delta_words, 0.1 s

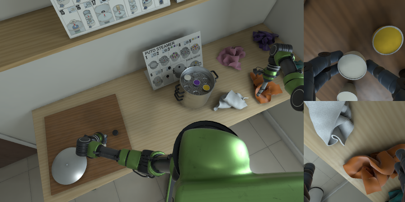R 612 950 563, 1 100 7, 21 -7 97, 126, tips 0 -75 146, 12 74 147, -12 74 147. L -353 1081 218, -4 100 -7, 37 8 92, 33, tips 0 24 144, 12 -26 146, -12 -26 146. Base. Camera 1131, -4 90 43, 100 5 0

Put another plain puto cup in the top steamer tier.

R right 0 L right 21 up 48 away 10 cw 2 close 15t500489496i500511497m500511497 B500500500
